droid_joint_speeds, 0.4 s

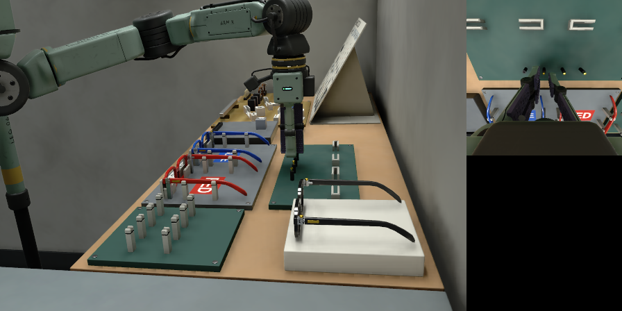R joints -47 101 89 81 -101 -93 -34, 810 62 851, 0 -1 -100, 1 -100 1, 16. Torso joints 581. Camera 903 -825 1119, -22 93 -30, 98 21 -7

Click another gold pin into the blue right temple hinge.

[0.00, 0.01, 0.05, 0.00, -0.02, 0.05, 0.00, 0.87, 0.002]
